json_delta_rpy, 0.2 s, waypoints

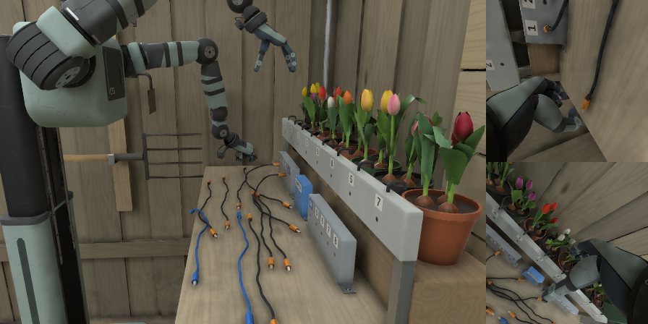R 549 82 1209, 0 0 -100, 100 0 0, 81, tips 13 -10 103, 18 89 104, 3 90 105, -11 90 102. L 494 472 835, 6 59 -81, -100 8 -1, 13, tips 14 -22 91, 14 -57 91, 5 -37 62, -8 -34 56. Base. Camera 405 -891 1198, 5 96 -26, 100 -6 -1

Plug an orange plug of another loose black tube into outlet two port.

{"right": {"position": {"x": -0.2, "y": 0.0, "z": 0.2}, "rotation": {"roll": 0.1, "pitch": -0.1, "yaw": 0.0}}, "left": {"position": {"x": -1.1, "y": -1.1, "z": -18.1}, "rotation": {"roll": -0.2, "pitch": 0.1, "yaw": -0.3}, "thumb": {"thumb_x": 0.0, "thumb_y": 0.2, "thumb_z": -0.6}, "index": {"index_x": -0.3, "index_y": -0.4, "index_z": 0.2}, "middle": {"middle_x": 0.0, "middle_y": -0.3, "middle_z": -1.0}, "ring": {"ring_x": 0.0, "ring_y": 0.3, "ring_z": -0.5}}, "base": {"forward": 0.2, "left": 0.0, "turn_left": 0.0}}
